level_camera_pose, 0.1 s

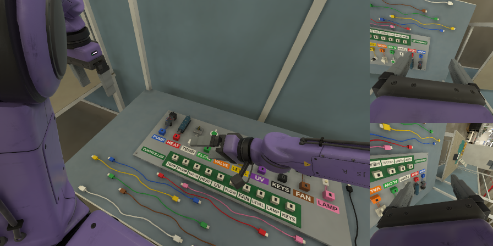R 61 435 294, -74 53 41, -61 -79 -6, 94. L -260 283 413, 0 100 0, -89 0 45, 94. Base. Camera 692, 0 73 68, 100 0 0
R515609324426553541439421494094 L435571353500600500411500545094 B500500500

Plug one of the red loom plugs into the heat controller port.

R514613302424564507438430465094
